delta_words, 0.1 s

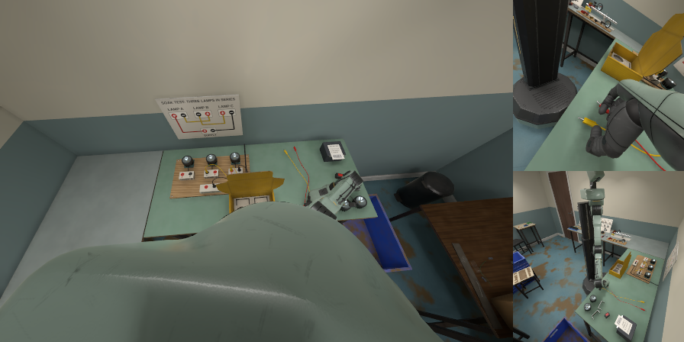R 325 928 305, 4 99 -13, -100 4 -5, 16, tips 23 31 129, 23 81 131, 8 52 89, -14 49 80. Base. Camera 950, 0 86 50, 100 0 0

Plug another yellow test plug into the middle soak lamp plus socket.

R down 14 near 4 tipnear 2 ccw 5 tipright 2 close 4t500502500i500495500m500500500r500500500 B500500500
